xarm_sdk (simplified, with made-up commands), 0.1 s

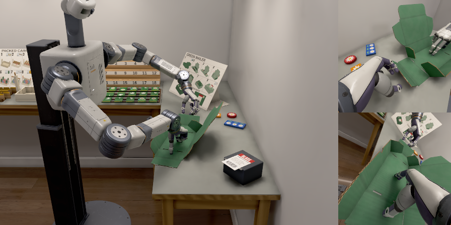R 479 43 815, 2 3 -100, 14 99 3, 96, tips 15 -13 122, 24 106 124, 6 105 125, -10 40 66, -21 39 60. L 488 360 854, -21 -52 -83, -94 34 2, 36, tips 15 -20 124, 26 -70 124, 6 -73 125, -10 -40 66, -21 -39 60. Base. Camera 736 -1294 1594, -19 89 -40, 98 21 0
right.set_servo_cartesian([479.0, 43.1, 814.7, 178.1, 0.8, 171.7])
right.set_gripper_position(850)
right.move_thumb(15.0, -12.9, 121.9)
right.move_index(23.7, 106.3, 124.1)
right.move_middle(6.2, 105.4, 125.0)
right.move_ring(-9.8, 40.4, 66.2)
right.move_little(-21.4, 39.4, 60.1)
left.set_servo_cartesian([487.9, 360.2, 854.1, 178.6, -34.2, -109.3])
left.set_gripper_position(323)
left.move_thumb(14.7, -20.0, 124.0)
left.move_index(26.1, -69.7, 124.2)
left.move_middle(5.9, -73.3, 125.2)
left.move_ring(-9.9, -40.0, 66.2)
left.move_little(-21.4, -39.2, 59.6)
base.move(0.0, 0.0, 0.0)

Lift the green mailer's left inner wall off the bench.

right.set_servo_cartesian([477.5, 38.6, 798.3, 179.9, -0.1, 171.5])
right.set_gripper_position(784)
right.move_thumb(16.9, -7.7, 123.1)
right.move_index(23.6, 106.3, 124.3)
right.move_middle(6.2, 96.1, 128.0)
right.move_ring(-9.8, 39.9, 65.5)
right.move_little(-21.2, 39.4, 60.2)
left.set_servo_cartesian([485.0, 344.7, 843.4, 180.2, -36.3, -110.8])
left.set_gripper_position(388)
left.move_thumb(14.8, -20.0, 124.0)
left.move_index(28.1, -84.7, 126.2)
left.move_ring(-9.9, -40.1, 65.8)
left.move_little(-21.1, -39.2, 59.3)
base.move(-0.1, 0.0, 0.0)
